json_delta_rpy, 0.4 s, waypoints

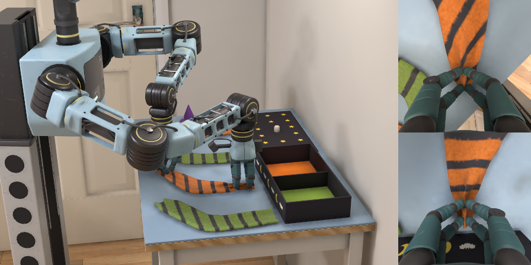R 532 -111 17, 0 0 -100, -18 98 0, 0, tips 18 -7 131, 19 9 132, -19 9 132, -19 -7 132. L 302 -24 17, 0 0 -100, -72 -69 0, 0, tips 19 4 132, 19 -10 132, -19 -7 132, -19 8 132. Base. Camera 593 -1730 861, -10 91 -39, 99 10 -3

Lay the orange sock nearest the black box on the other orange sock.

{"right": {"position": {"x": -0.7, "y": -0.5, "z": 28.8}, "rotation": {"roll": -0.2, "pitch": 0.3, "yaw": 0.0}, "thumb": {"thumb_x": 0.0, "thumb_y": 26.5, "thumb_z": -16.8}, "index": {"index_x": 0.0, "index_y": -38.0, "index_z": -27.0}, "middle": {"middle_x": 0.0, "middle_y": -37.7, "middle_z": -27.8}, "ring": {"ring_x": 0.0, "ring_y": 36.7, "ring_z": -27.8}}, "left": {"position": {"x": 1.6, "y": -0.3, "z": 29.5}, "thumb": {"thumb_x": -0.1, "thumb_y": -26.6, "thumb_z": -17.8}, "index": {"index_x": 0.0, "index_y": 38.7, "index_z": -27.0}, "middle": {"middle_x": 0.0, "middle_y": 37.5, "middle_z": -28.7}, "ring": {"ring_x": 0.0, "ring_y": -36.9, "ring_z": -27.9}}}
